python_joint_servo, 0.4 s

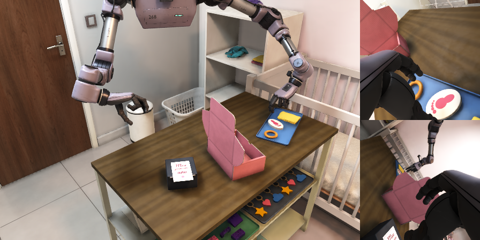R joints 21 16 94 84 -104 -97, 487 -163 1073, 23 52 -82, -46 80 38, 60, tips 15 9 125, 24 85 126, 5 84 125, -11 40 66, -27 38 60. L joints -26 65 80 112 -63 -104, 242 546 911, 0 0 -100, -30 96 0, 78, tips 15 0 125, 25 -93 125, 5 -93 125, -11 -40 66, -27 -38 60. Torso joints 629. Base. Camera 1501 -103 1656, -85 9 -52, 12 99 -3
right.servo_j([0.362, 0.278, 1.639, 1.474, -1.821, -1.698])
right.gripper.move(0.060)
right.move_thumb(0.015, 0.009, 0.125)
right.move_index(0.024, 0.085, 0.126)
right.move_middle(0.005, 0.084, 0.125)
right.move_ring(-0.011, 0.040, 0.066)
right.move_little(-0.027, 0.038, 0.060)
left.servo_j([-0.456, 1.128, 1.399, 1.952, -1.093, -1.817])
left.gripper.move(0.078)
left.move_thumb(0.015, 0.000, 0.125)
left.move_index(0.025, -0.093, 0.125)
left.move_middle(0.005, -0.093, 0.125)
left.move_ring(-0.011, -0.040, 0.066)
left.move_little(-0.027, -0.038, 0.060)
torso.move(0.629)
base.move(0.000, 0.000, 0.000)

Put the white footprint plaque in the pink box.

right.servo_j([0.362, 0.278, 1.642, 1.474, -1.821, -1.694])
right.gripper.move(0.061)
right.move_middle(0.005, 0.085, 0.125)
left.servo_j([-0.268, 0.926, 1.197, 1.745, -1.220, -1.911])
left.move_thumb(0.015, 0.000, 0.124)
